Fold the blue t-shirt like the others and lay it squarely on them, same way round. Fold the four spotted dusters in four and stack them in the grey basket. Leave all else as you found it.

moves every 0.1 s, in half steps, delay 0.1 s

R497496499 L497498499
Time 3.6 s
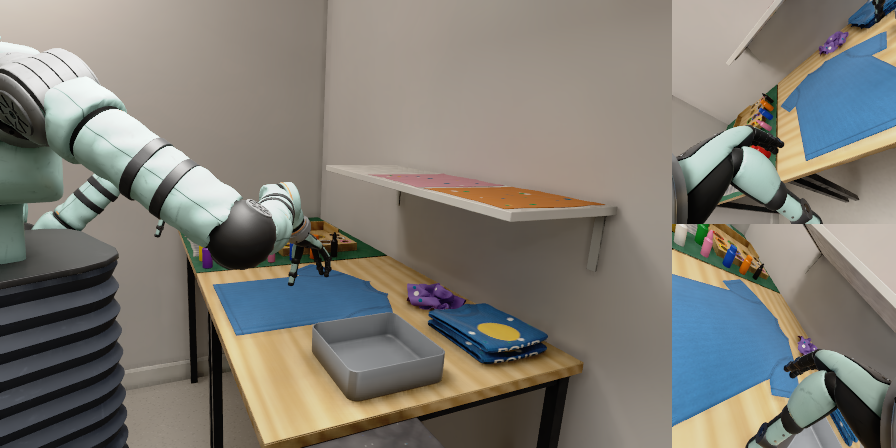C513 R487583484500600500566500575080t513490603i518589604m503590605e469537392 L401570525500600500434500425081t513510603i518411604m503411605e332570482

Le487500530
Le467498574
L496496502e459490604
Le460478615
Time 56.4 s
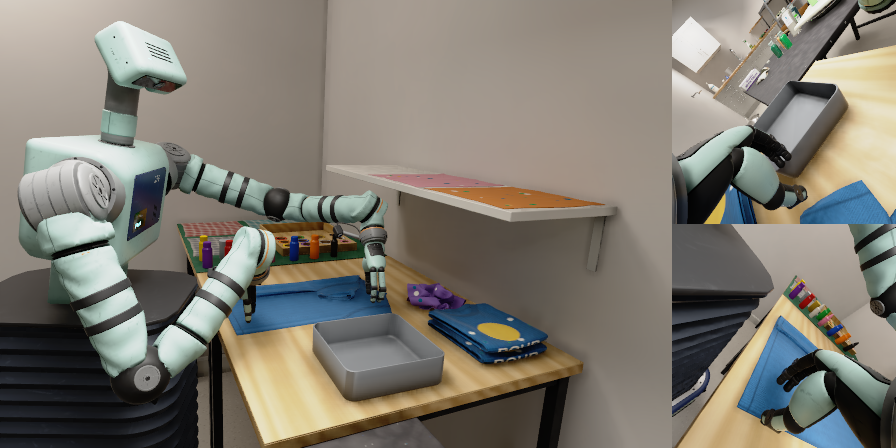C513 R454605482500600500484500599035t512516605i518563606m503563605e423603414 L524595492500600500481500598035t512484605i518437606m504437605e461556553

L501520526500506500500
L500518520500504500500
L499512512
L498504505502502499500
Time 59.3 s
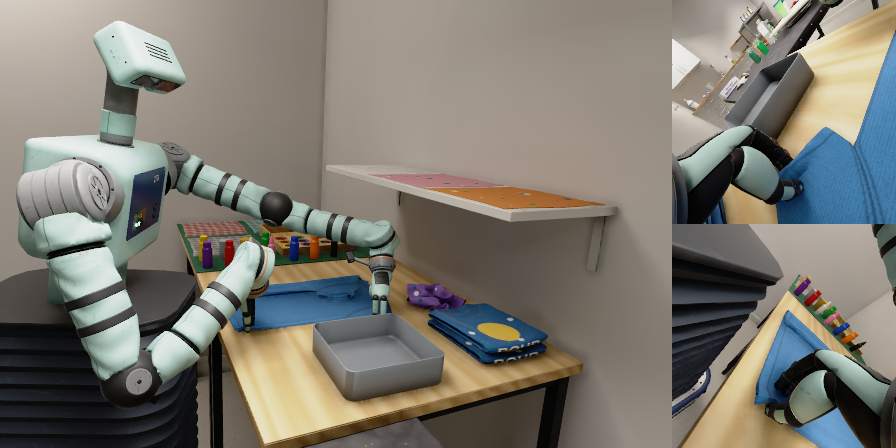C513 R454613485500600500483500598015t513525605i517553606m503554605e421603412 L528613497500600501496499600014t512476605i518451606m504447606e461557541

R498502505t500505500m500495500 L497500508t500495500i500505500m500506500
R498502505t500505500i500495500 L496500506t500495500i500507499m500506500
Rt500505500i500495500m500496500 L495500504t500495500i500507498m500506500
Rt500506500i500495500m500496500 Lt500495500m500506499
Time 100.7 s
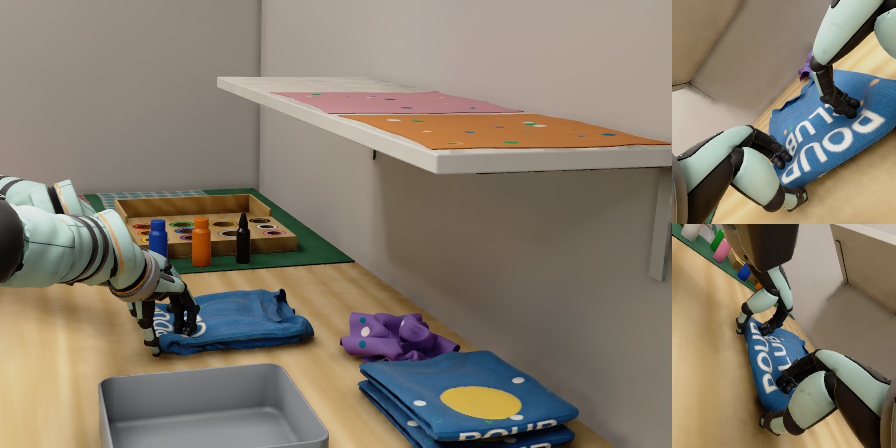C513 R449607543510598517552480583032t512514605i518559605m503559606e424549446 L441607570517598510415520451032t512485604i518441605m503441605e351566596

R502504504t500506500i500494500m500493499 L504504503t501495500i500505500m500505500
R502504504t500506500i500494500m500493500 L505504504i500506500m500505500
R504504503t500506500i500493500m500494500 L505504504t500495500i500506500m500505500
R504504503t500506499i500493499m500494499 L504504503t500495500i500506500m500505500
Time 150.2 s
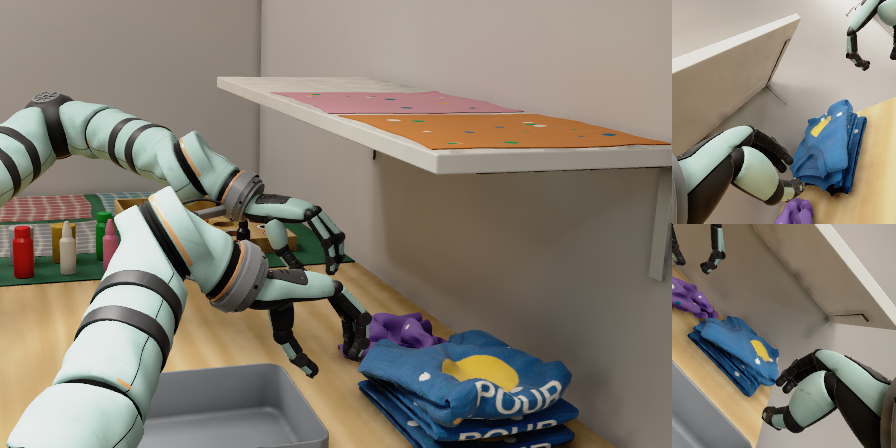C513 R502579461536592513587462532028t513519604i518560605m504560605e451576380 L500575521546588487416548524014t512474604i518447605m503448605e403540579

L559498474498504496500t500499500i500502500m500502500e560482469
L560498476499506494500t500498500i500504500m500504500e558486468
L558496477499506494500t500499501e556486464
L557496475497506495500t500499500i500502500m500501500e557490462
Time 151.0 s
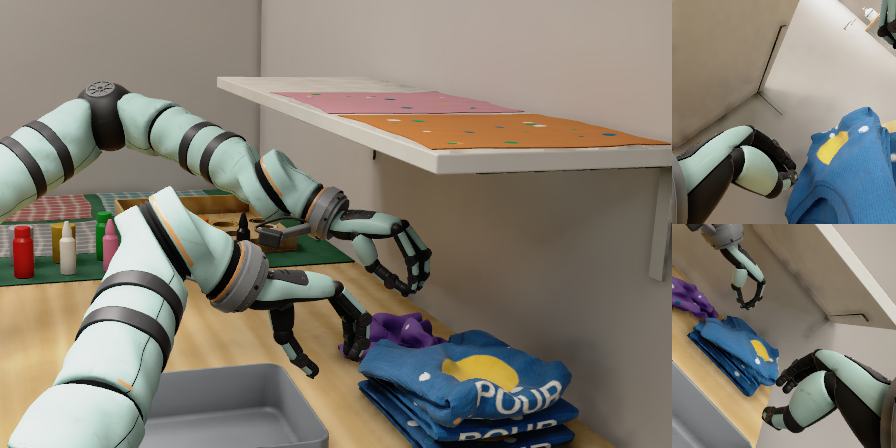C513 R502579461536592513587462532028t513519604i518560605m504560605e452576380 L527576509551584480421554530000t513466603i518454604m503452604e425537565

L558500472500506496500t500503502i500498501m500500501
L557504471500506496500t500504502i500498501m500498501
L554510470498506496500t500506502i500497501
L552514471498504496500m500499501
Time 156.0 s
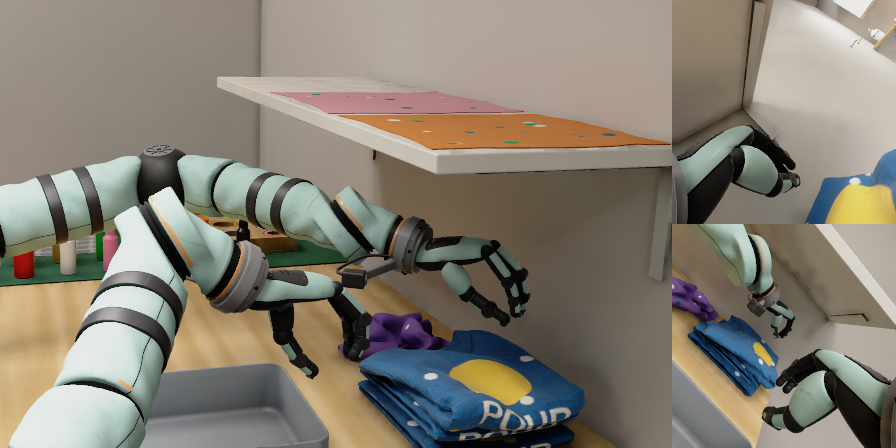C513 R502579461536592513587462532028t513519604i518560605m504560605e451576380 L546576493561575473432566531005t513469605i517452605m503452606e443553553

L446488530500498504500e468486539
L447490532500498504500e467492540
L449490531502498504500e467490535
L448492529502498504500
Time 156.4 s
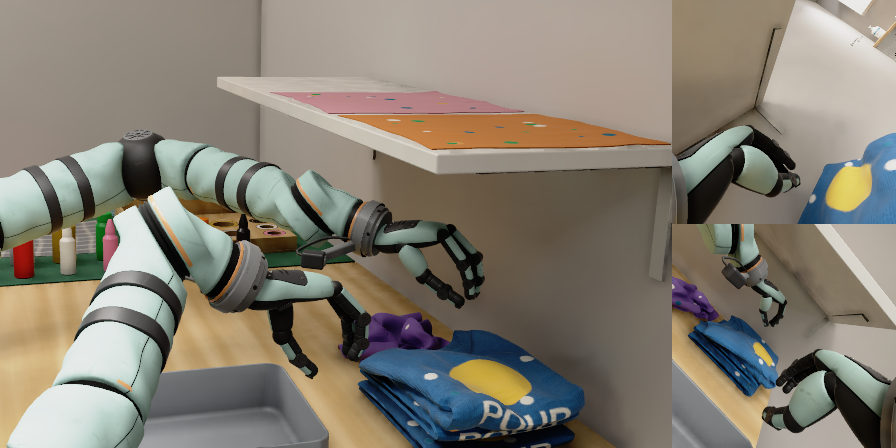C513 R502580461536592513587462532028t513519604i518560605m504560605e452577380 L535574500559577475429564530005t513469605i517452605m503452606e434551563

R497494499500500500500 L445490529502498504500
L443494529
L446494530501498506500
L447496528502496508500
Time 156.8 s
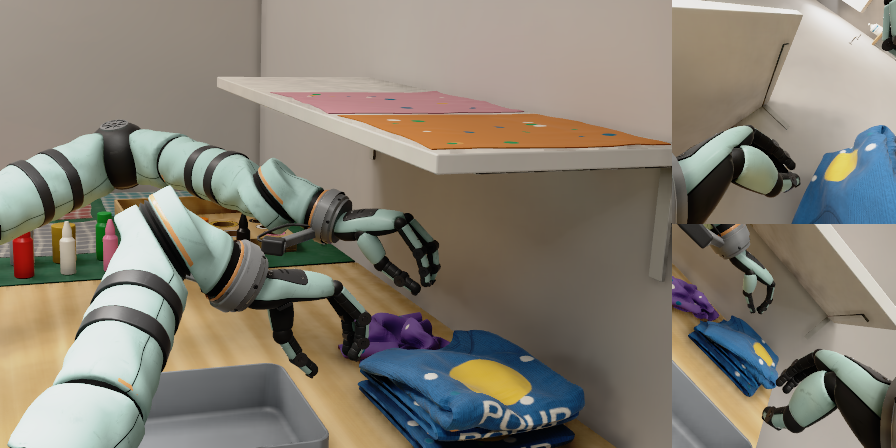C513 R502579461536593513587462532028t513519604i518560605m504560605e452576380 L523573507557578477427562529005t513469605i517452605m503452606e424549571

L446496526504496507500
L446496526503494510500
L445496524503494510500
L444498522503494510500
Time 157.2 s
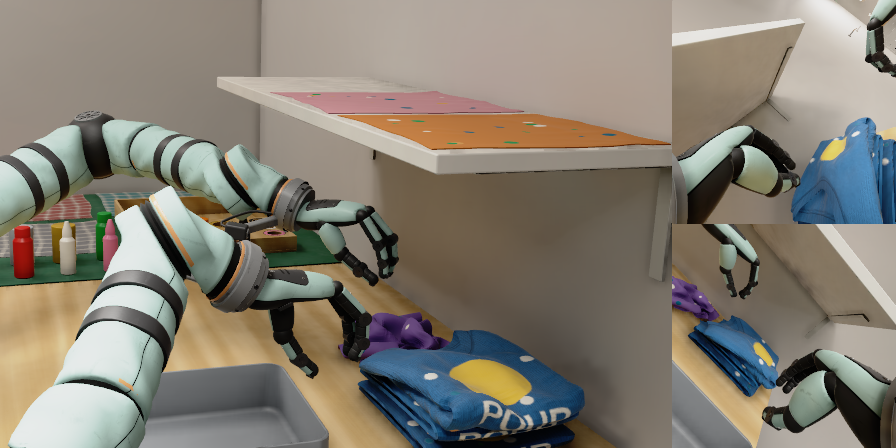C513 R502579461536593513587462532028t513519604i518560605m504560605e452576380 L512573514554582481422557527005t513469605i517452605m503452606e414547577

L443496521503494510500
L441496521503494510500
L441496521503494510500
L447496519505494509500
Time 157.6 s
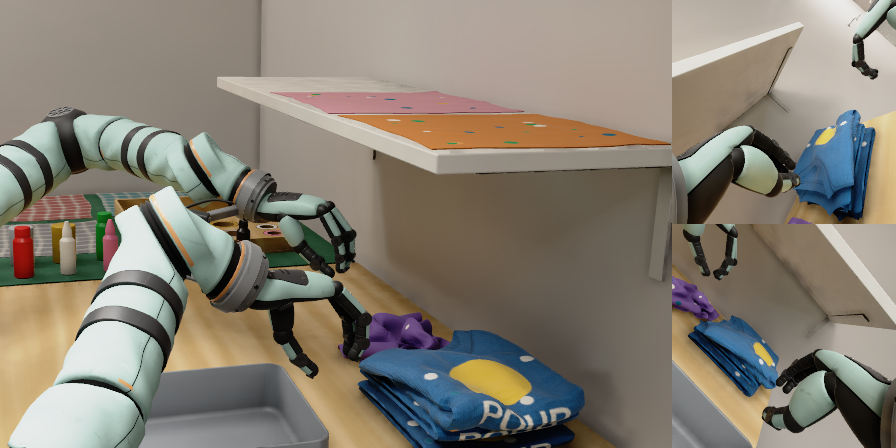C513 R502579461536593513587462532028t513519604i518560605m504560605e452576380 L499573519549586485417551524005t513469605i517452605m503452606e403547582

L459496512504496507500
L474496507501498506500
L488496502
hold
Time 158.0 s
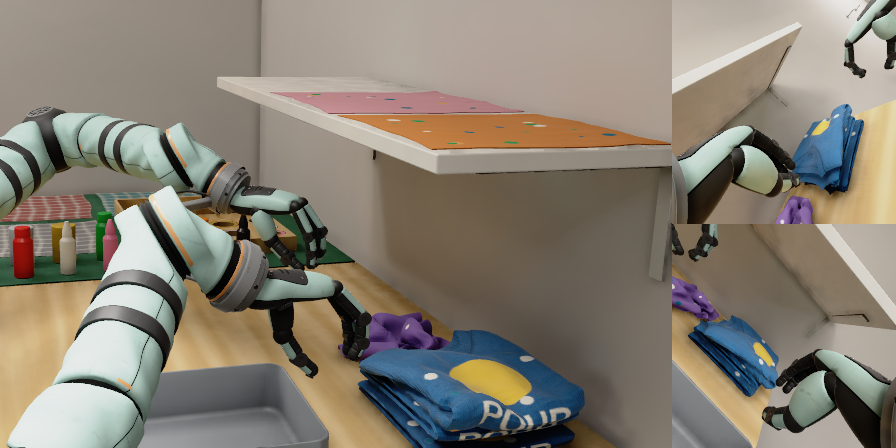C513 R502579461536593513587462532028t513519604i518560605m504560605e452576380 L493573522545588487415547523005t513469605i517452605m503452606e398547583

hold
B500500501
B500501509
B500504524
B500507540
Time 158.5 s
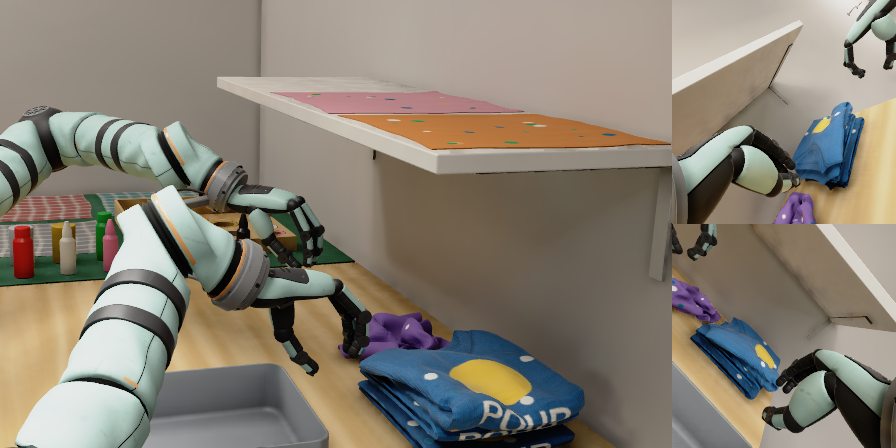C513 R502579466535593514586462534028t513519604i518560605m504560605e454576385 L491573527546588489414547520005t513469605i517452605m503452606e394547586

B499509553
B499510562
B499510566
B500510565
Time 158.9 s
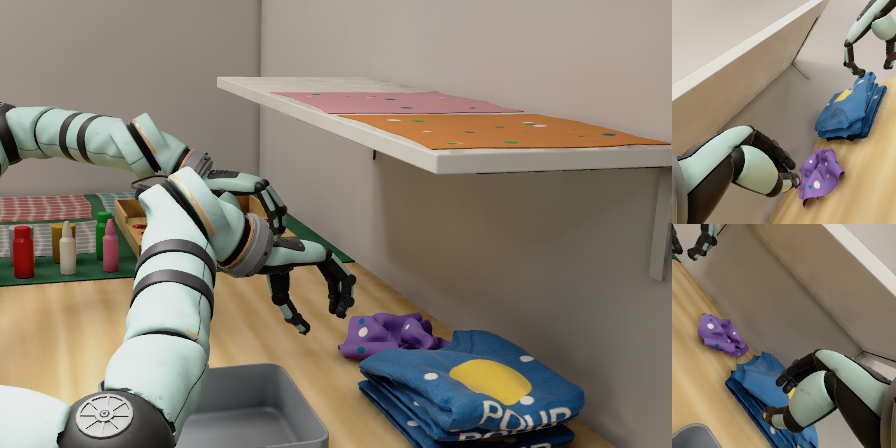C513 R497579501532593520578462550028t513519604i518560605m504560605e465576411 L475573558547588497412547504005t513469605i517452605m503452606e369547598

B500509559
B499508548
B499506533
B500503516
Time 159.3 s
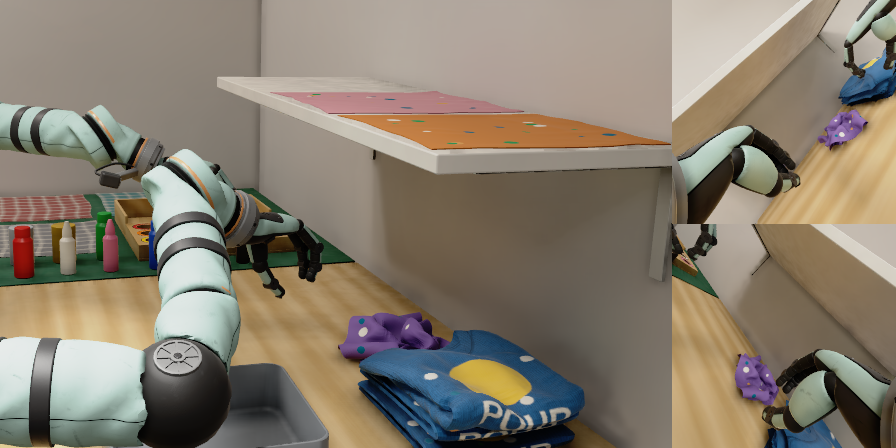C513 R488579527529593524570462561028t513519604i518560605m504560605e470576433 L458573581547588504412547491005t513469605i517452605m503452606e348547604

hold
hold
hold
hold
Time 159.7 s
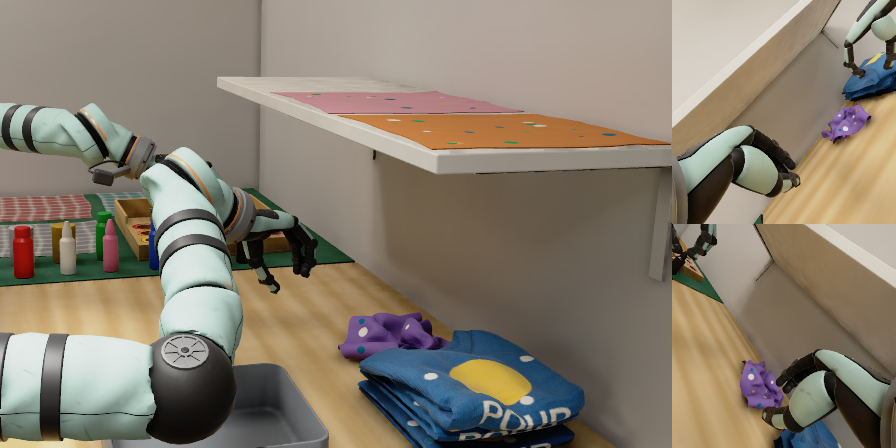C513 R488579528528593525570462561028t513519604i518560605m504560605e470576434 L458573581547588505412547491005t513469605i517452605m503452606e347547604

R498496496t500499500i500501500m500501500 L503498496500498500500t500501500i500499501m500499500
R502498487500498500500t500498500i500502500 L512500489500496500500t500507500i500493501m500494500
R507500478500496500500 L528506481499492503500t500512500i500488500m500488500
R509500473498494501500t500499500 L539510475500488504500
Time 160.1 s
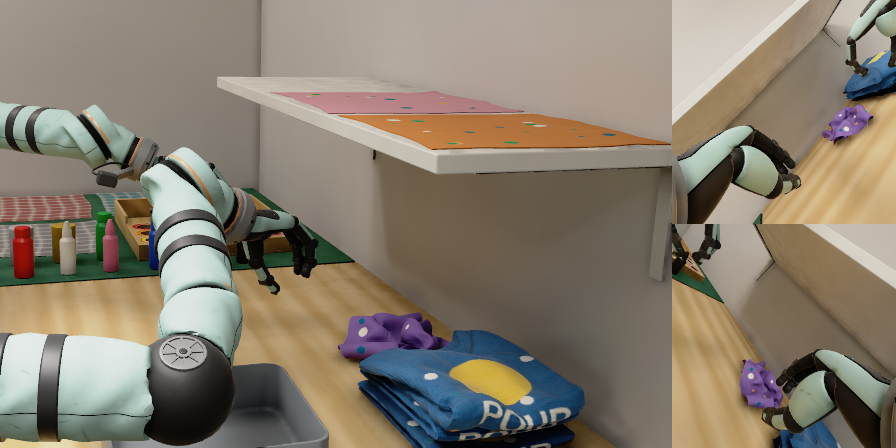C513 R489580526528593525569462562031t513517604i518561605m504561606e470577432 L461574579546589506412546488016t513475605i517446606m503446605e352547605

R508500469498494501500 L547514473500486504500
R510502468499492503500 L553516472500484504500
R510502468499492503500 L557518471498482505500
R509502470498492501500 L558518472498482505500
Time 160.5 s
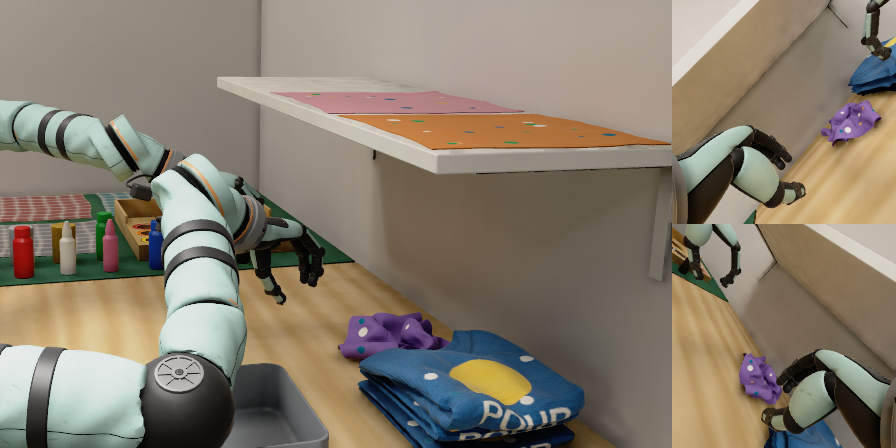C513 R491581518525593526565464567031t513517604i518562605m504561606e471578424 L474579573540591511413541475029t512481605i517440605m503440606e370545603

R507504474498492501500 L557520475500482504500
R506504477498492501500 L558520477500482504500
R505504479498492501500 L558520477500482504500e584502466
R504504482499492503500 L559520479498482505500e581500460
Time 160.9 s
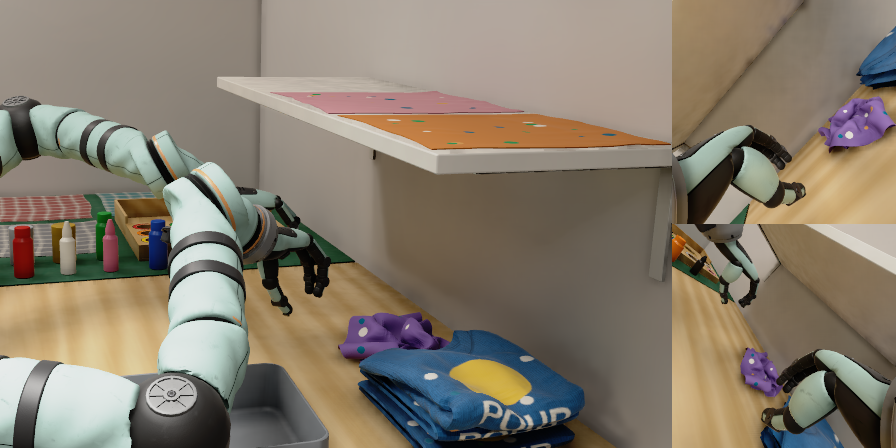C513 R493582514523594526562465571031t513517604i518562605m504561606e470580418 L486584569535592515415538464029t512481605i517440605m503440606e388545597

R504506487497492504500 L559522483498484505500e574508460
R503506489497492504500 L558524486497486506500e572512456
R502506490495492503500 L557524488497486506500
R500506491495494503500 L557522488496486505500
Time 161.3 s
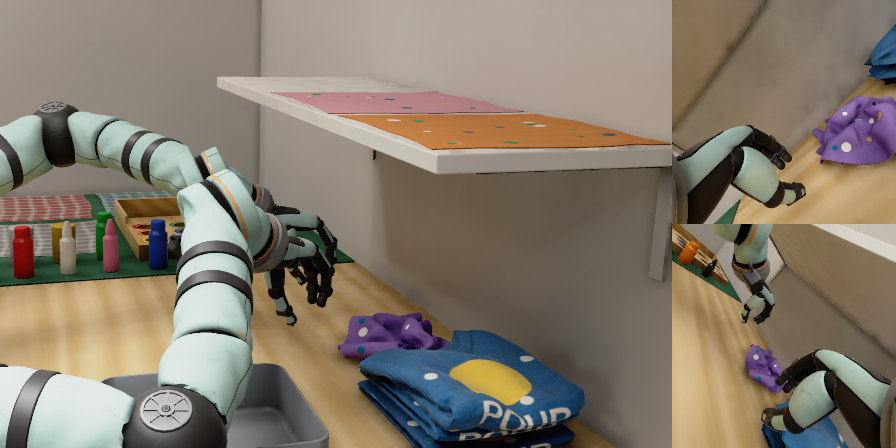C513 R494584512519595525558469575031t513517604i518562605m504561606e470580416 L499590566528595516418532453029t512481605i517440605m503440606e403547587

R500506496496494505500 L551522494496486505500
R501506497497494504500 L543520496496488505500
R499504498498496501500 L530512498497494504500
R497500499498498501500 L517506498500496500500
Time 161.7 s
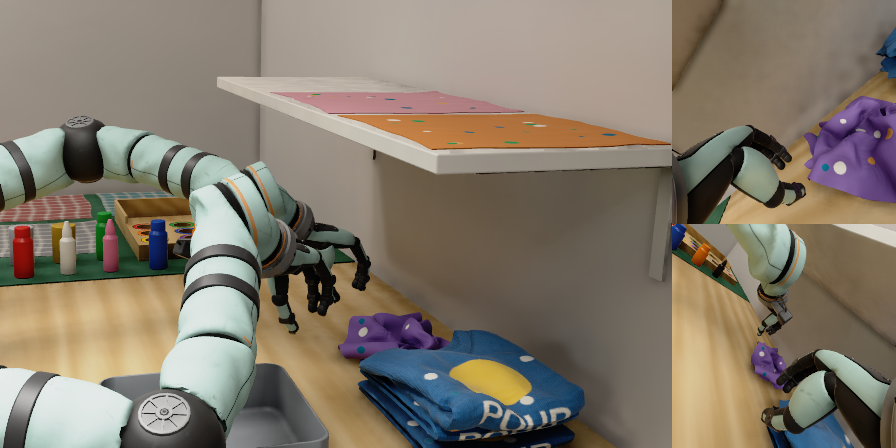C513 R494586511516596523556472578031t513517604i518562605m504561606e470581415 L509595565523596515421527446029t512481605i517440605m503440606e412550579

L506500499500498500500
L498498501500500500500
R497498499 L497496499
L497496499
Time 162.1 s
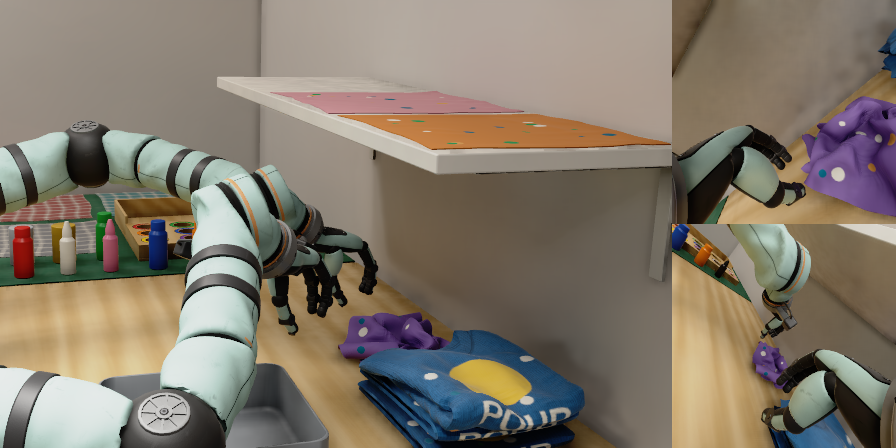C513 R494587511516596523555472579031t513517604i518562605m504561606e470581415 L510595565522596516421527445029t512481605i517440605m503440606e413551578

hold
hold
R496496502 L496496502
hold
L496498500
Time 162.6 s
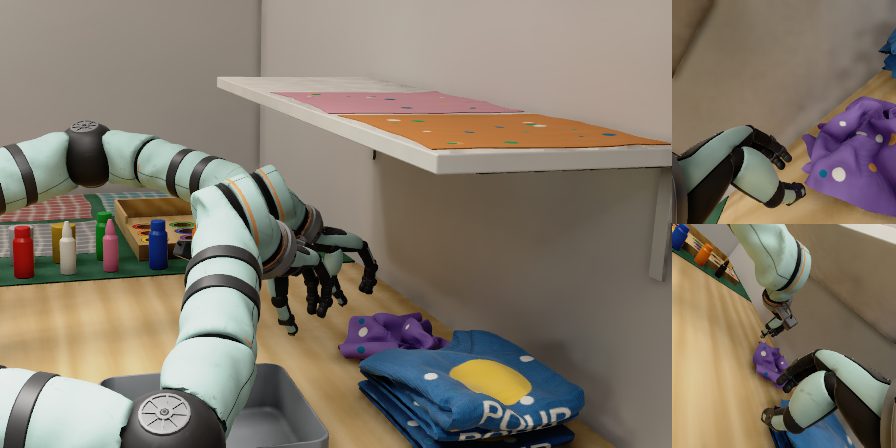C513 R494587511516596523555472579031t513517604i518562605m504561606e470581415 L510595565523596516421527445029t512481605i517440605m503440606e413551578

hold
hold
hold
L500498500
L502502504497502504500
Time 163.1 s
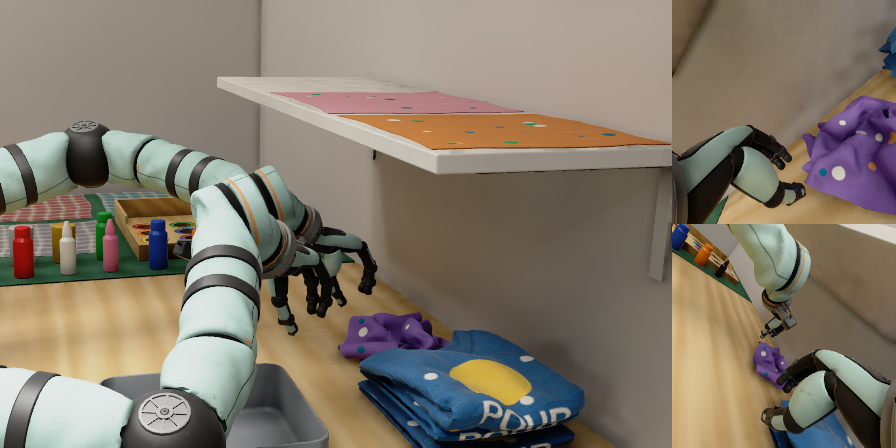C513 R494587511516596523555472579031t513517604i518562605m504561606e470581415 L510596565523596516421527445029t512481605i517440605m503440606e413551578

L505508504495504507500
L505512506495508507500
L505516506494510510500
L506520508493508513500
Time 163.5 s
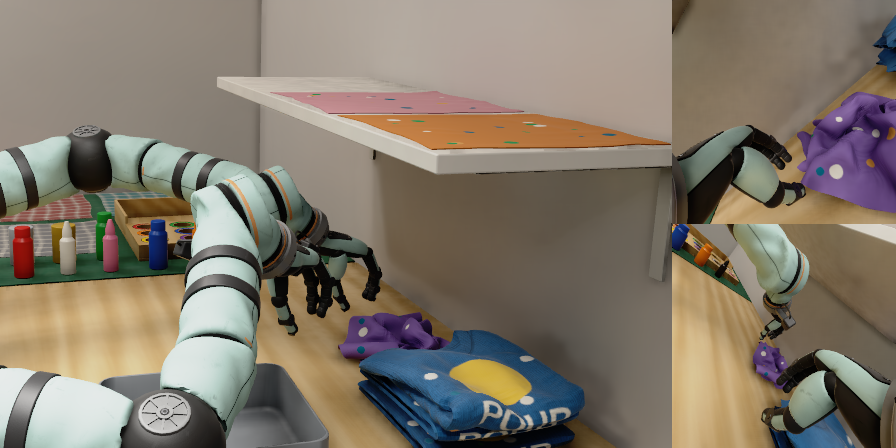C513 R494587511516596523555472579031t513517604i518562605m504561606e470581415 L512600566515598510416518449029t512481605i517440605m503440606e414554578

L505522504492506511500
L503524501495504507500
L500522500496502505500
L498516501497500504500
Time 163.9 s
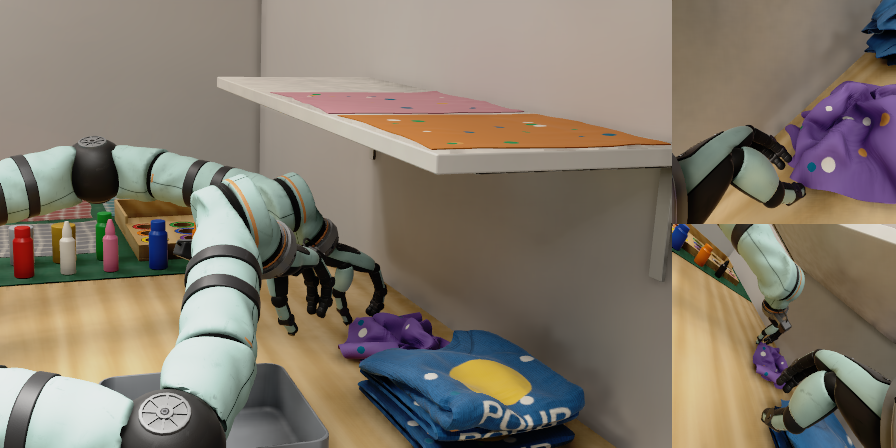C513 R494587511516596523555472579031t513517604i518562605m504561606e470581415 L512605567510599505414511450029t512481605i517440605m503440606e416557577

L497512499
L497506499
hold
L497498499
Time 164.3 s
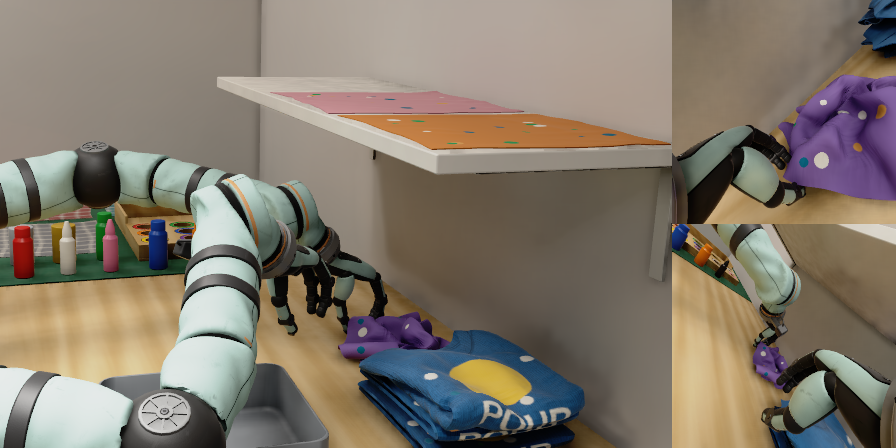C513 R494587511516596523555472579031t513517604i518562605m504561606e470581415 L513607567509599505414511450029t512481605i518440605m503440606e416558576

Li501500500
hold
Lt500498500m500502500
Lt500494500i500504500m500506500
L498498501
Lt500495500i500504500m500506500
L500496500t500495500i500505500m500506500
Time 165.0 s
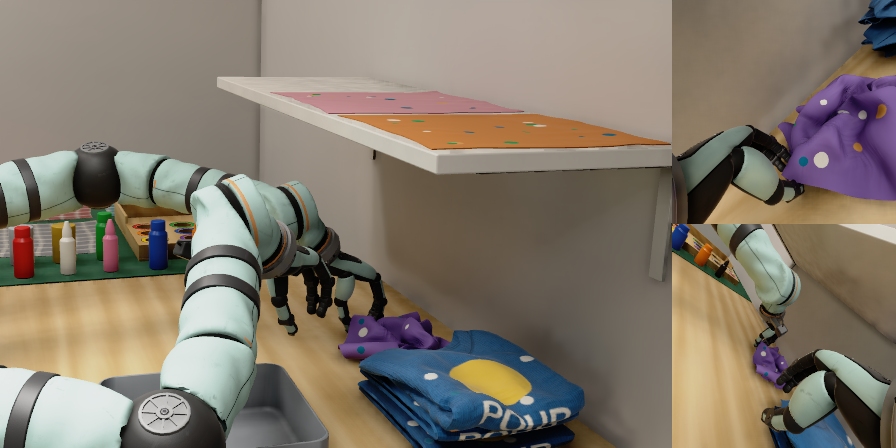C513 R494587511516596523555472579031t513517604i518562605m504561606e470581415 L513607567509599505414511450019t513476605i518444605m503446606e416558576

L500496500t500495500m500506500
Lt500495500i500505500m500506500
L498496501t500495500i500505500m500506500
L500496500t500495500i500505500m500506500
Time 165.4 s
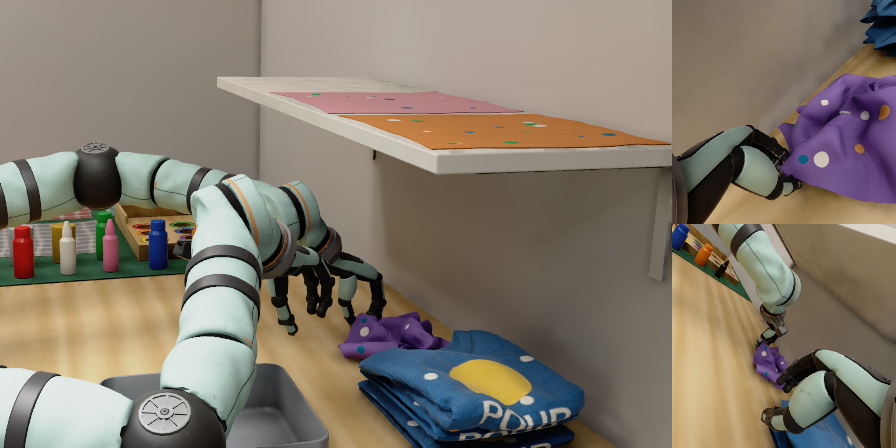C513 R494587511516596523555472579031t513517604i518562605m504561606e470581415 L513607567509599505414511450008t513471605i518448605m503452606e417559576

L500498500t500495500i500505500m500506500
Lt500494500i500505500m500506499
L498496501t500494500i500505500m500506499
Lt500493499i500506499
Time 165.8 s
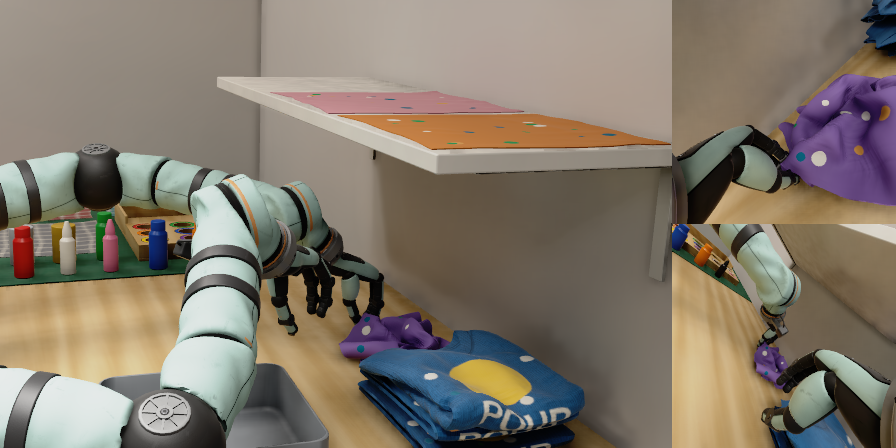C513 R494587511516596523555472579031t513517604i518562605m504561606e470581415 L514607567509599505414511450000t513466605i518454606m503459606e417559576

Li500507499
Lt500496499
Lt501485495i498507497m501505497
Lt503472489i497515493m501509495
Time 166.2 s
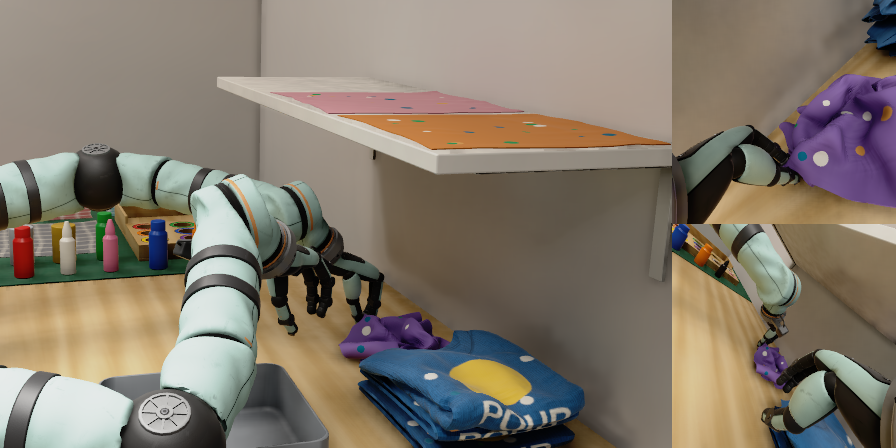C513 R494587511516596523555472579031t513517604i518562605m504561606e470581415 L514607567509599505414511450000t513466606i519456606m503460606e417559576

Lt505462480i497522488m502512492
Lt505462479i497524487m501512492
L497494499
L496490500m501511493
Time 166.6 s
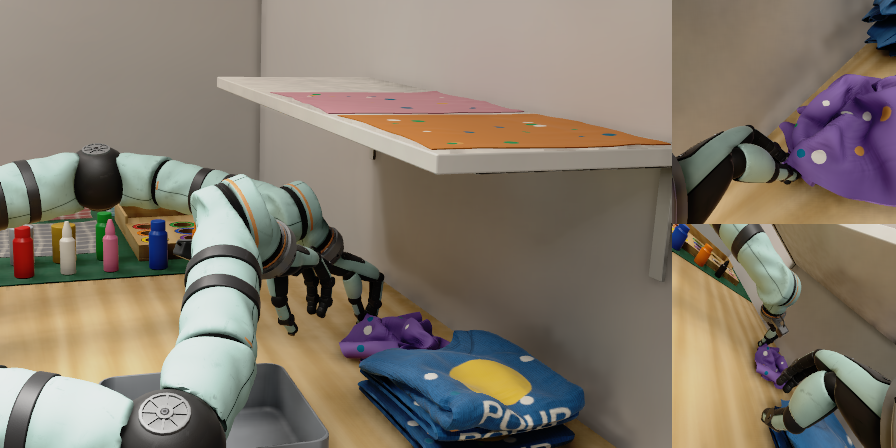C513 R494587511516596523555472579031t513517604i518562605m504561606e470581415 L514607568509599505414511450000t513462605i518454606m503462605e417559575

L494482501503500496500
L490476503503500494500m501509495
L487472505504504491500e490488512
L484470508504506491500e484488517
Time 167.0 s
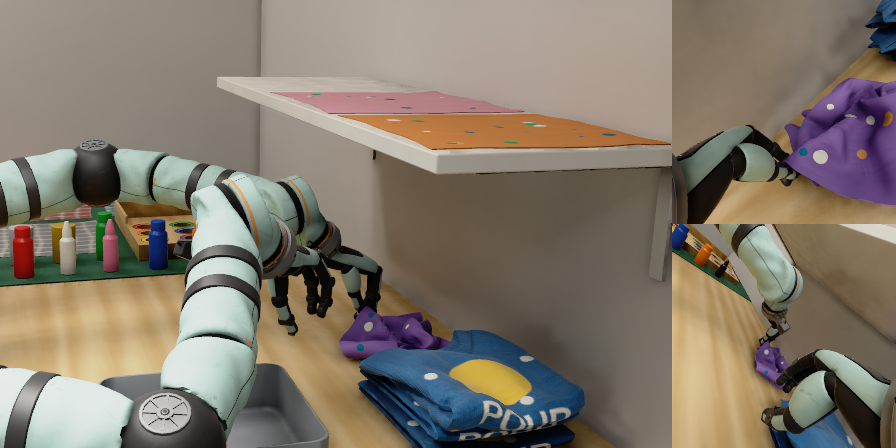C513 R494587511516596523555472579031t513517604i518562605m504561606e470581415 L513603568513599507414515451000t514462605i518454606m504465604e415556578

L480472510504508491500e480490522
L480476513504512491500
L478478514504514491500
L474480516503514494500
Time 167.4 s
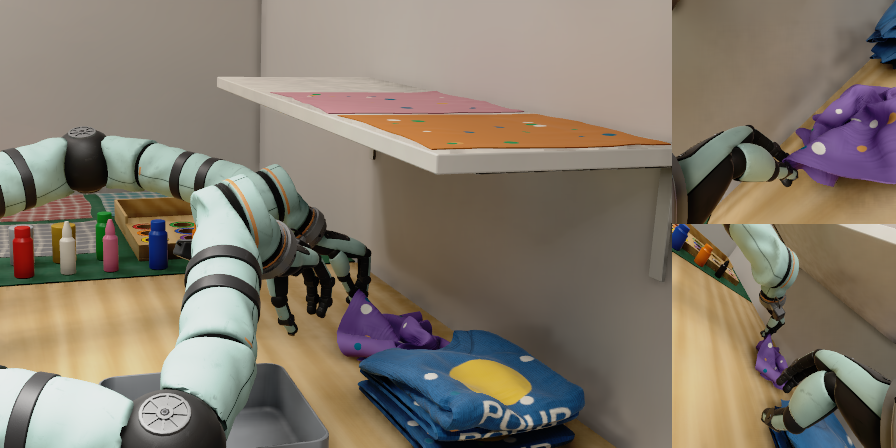C513 R494587511516596523555472579031t513517604i518562605m504561606e470581415 L509598571521597510412523459000t514462605i518454606m504465603e408553585

L474484516502512495500
L480488513502510495500
L484492508503506496500
L488494504502504499500
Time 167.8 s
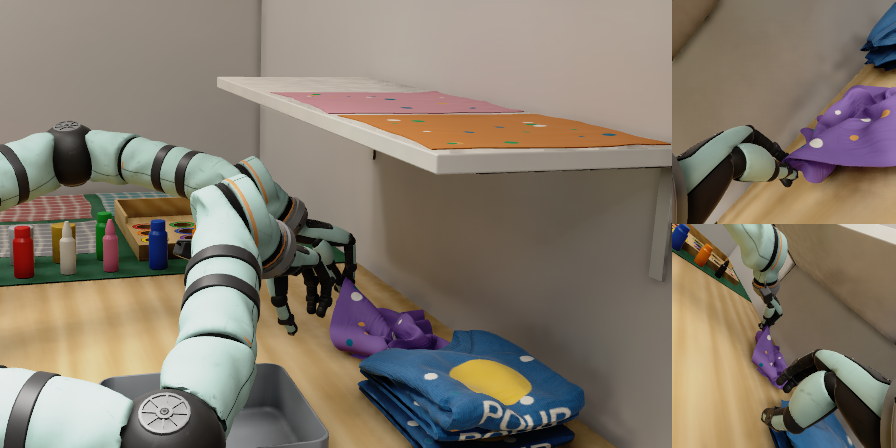C513 R494587511516596523555472579031t513517604i518562605m504561606e470581415 L505596574525596509410527466000t514462605i518454606m504465603e402553590

hold
L497496499
hold
hold
L496494500499502498500
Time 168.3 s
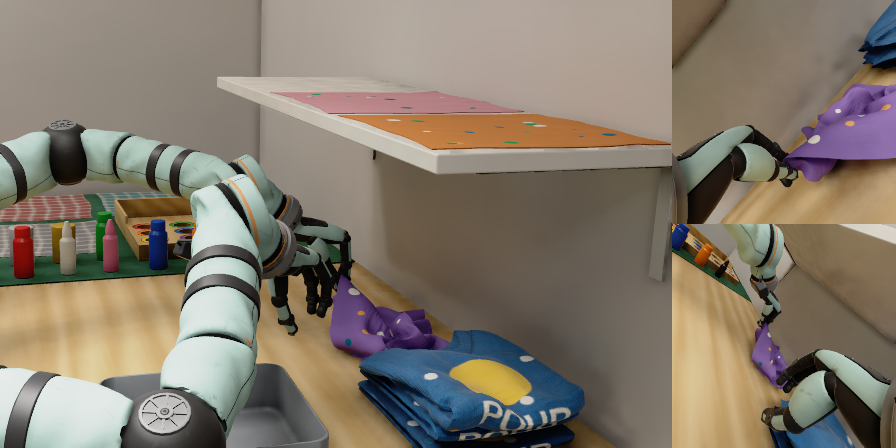C513 R494587511516596523555472579031t513517604i518562605m504561606e470581415 L504595575526596510410527467000t514462605i518454606m504465603e402553590

L490494503501504497500
L484492508501506497500
L480488513502508495500
L475484513501512493500
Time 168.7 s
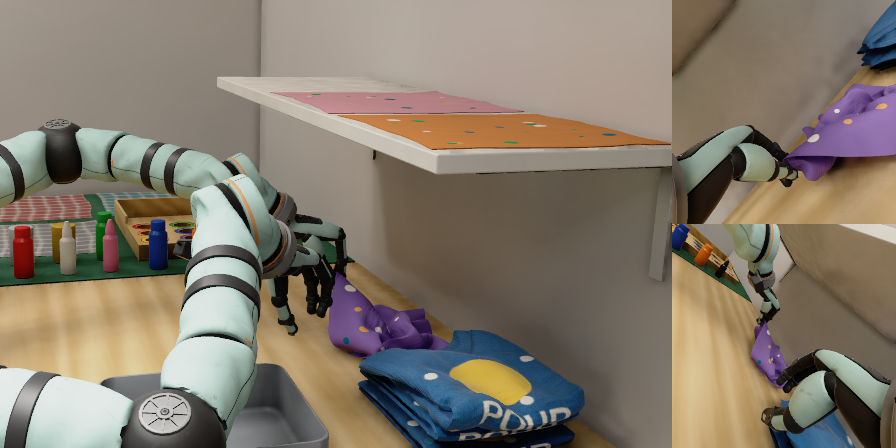C513 R494587511516596523555472579031t513517604i518562605m504561606e470581415 L502594577529595509409530471000t514462605i518454606m504465603e398553593

L473484517501514493500
L471484517501514493500
L471484517501514493500
L471484517502514495500
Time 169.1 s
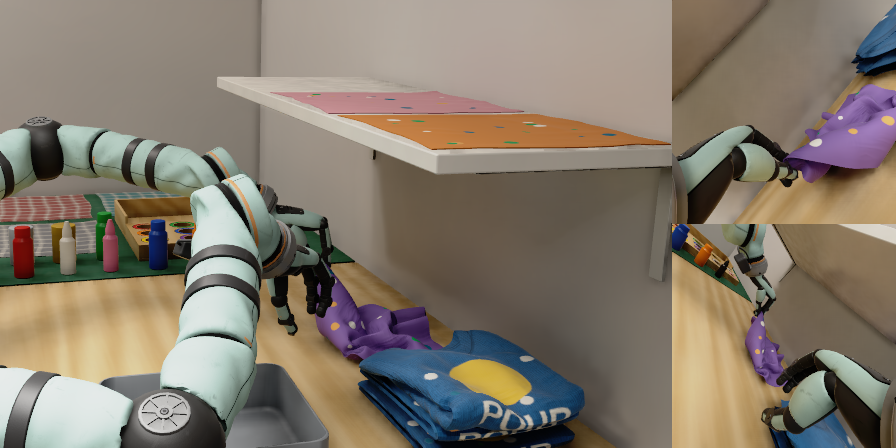C513 R494587511516596523555472579031t513517604i518562605m504561606e470581415 L496591581535593506408535481000t514462605i518454606m504465603e389553599

L471484517502514495500
L474484516501512493500
L477486512501510493500
L484490508
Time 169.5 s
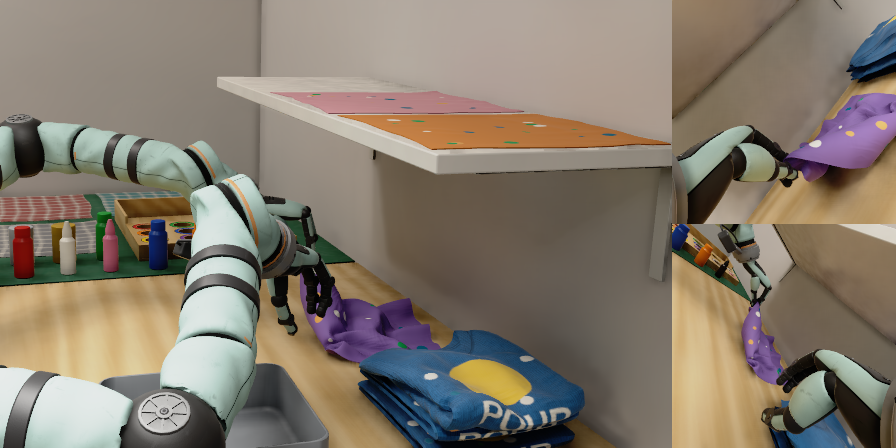C513 R494587511516596523555472579031t513517604i518562605m504561606e470581415 L491588584540592504409540490000t514462605i518454606m504466603e380553602

L490494503501504497500
hold
L497496499500502500500
hold
